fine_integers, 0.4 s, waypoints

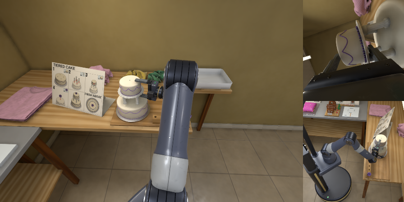R 560 -263 216, 87 49 0, 0 0 -100, 90. Base. Camera 5 98 693, 57 -48 -66, -64 -77 0
56040,-26337,21598,-14117,8235,-8212,8990,0,0,0

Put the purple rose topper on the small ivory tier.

54775,-27017,21571,-14091,8227,-8215,8989,-8,10,0
